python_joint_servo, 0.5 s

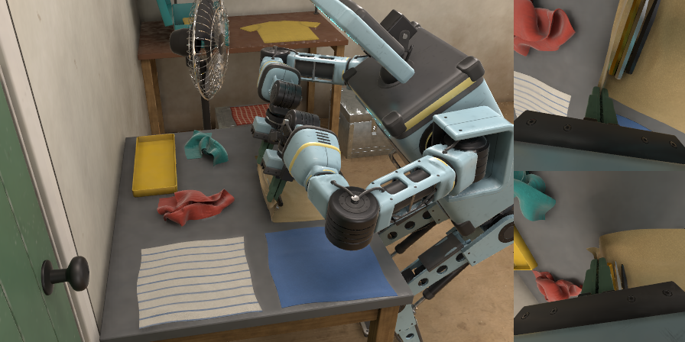R joints 128 33 -86 123 -106 93 -1, 484 -103 823, 33 0 -94, -94 0 -33, 2. L joints 121 29 -78 121 70 -100 -3, 490 88 823, 34 1 -94, -94 0 -34, 2. Torso joints 253. Base. Camera 692 1115 1554, -13 -84 -53, -99 17 -2
right.servo_j([2.230, 0.578, -1.499, 2.144, -1.844, 1.631, -0.025])
right.gripper.move(0.002)
left.servo_j([2.105, 0.511, -1.369, 2.105, 1.220, -1.751, -0.044])
left.gripper.move(0.002)
torso.move(0.253)
base.move(0.000, 0.000, 0.000)

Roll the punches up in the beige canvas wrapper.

right.servo_j([2.235, 0.584, -1.530, 2.307, -1.983, 1.666, 0.122])
right.gripper.move(0.003)
left.servo_j([2.145, 0.523, -1.447, 2.269, 1.103, -1.754, 0.106])
left.gripper.move(0.003)
torso.move(0.255)
